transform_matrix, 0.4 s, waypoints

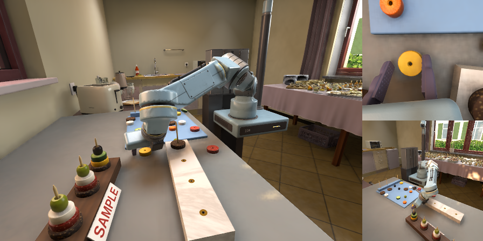R 409 -560 18, -58 -11 -81, -20 98 1, 47. Camera 903 -577 269, -92 22 -32, 24 97 -4
matrix: -0.791 -0.204 -0.577 0.409 -0.168 0.979 -0.115 -0.560 0.588 0.006 -0.809 0.018; gripper: 0.047

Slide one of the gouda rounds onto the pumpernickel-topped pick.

matrix: -0.790 -0.210 -0.576 0.409 -0.173 0.978 -0.119 -0.561 0.588 0.005 -0.809 0.018; gripper: 0.033
